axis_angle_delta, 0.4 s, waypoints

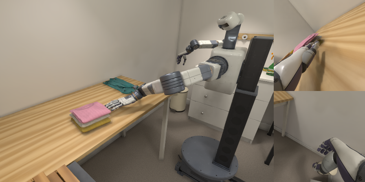R 479 -329 914, 0 0 -100, 100 -9 0, 44, tips 15 17 124, 21 76 126, 4 77 125, -12 77 122, -28 78 109. L 512 554 762, 20 33 -92, -47 -79 -39, 30, tips 55 -104 74, 27 -143 97, 4 -153 102, -17 -145 97, -40 -123 85. Base. Camera -100 1161 1315, 55 -72 -42, -79 -61 1

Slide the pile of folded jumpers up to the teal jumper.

right position: 0.0 0.0 0.0; gripper: 4.4; thumb: 0.0 0.0 0.0; index: 0.0 0.0 0.0; middle: 0.0 0.0 0.0; ring: 0.0 0.0 0.0; little: 0.0 0.0 0.0
left position: 0.3 1.6 0.1; rotation: 0.68 0.08 0.73 0.1; gripper: 2.9; thumb: 0.0 0.0 0.0; index: 0.0 0.0 0.0; middle: 0.0 0.0 0.0; ring: 0.0 0.0 0.0; little: -0.1 0.0 0.0
base: 0.0 0.0 0.0
